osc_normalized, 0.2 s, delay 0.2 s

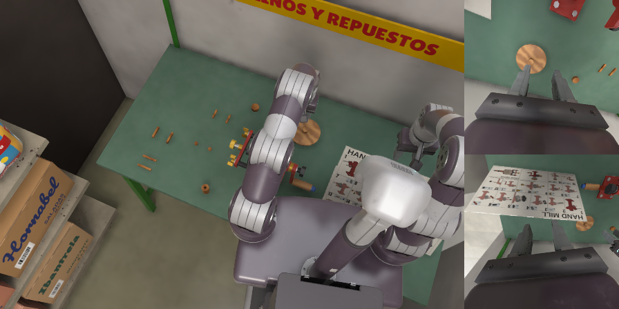R 311 -216 381, 0 0 -100, 0 100 0, 40. L 507 88 190, -2 1 -100, 11 99 1, 44. Base. Camera -248 146 1515, 39 10 -91, 17 -99 -4

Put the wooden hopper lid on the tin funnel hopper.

[0.000, 0.000, 0.000, 0.000, 0.000, 0.000, 0.15, 0.067, -0.077, -0.259, 0.003, -0.015, 0.054, 0.06, 0.000, 0.000, 0.000]
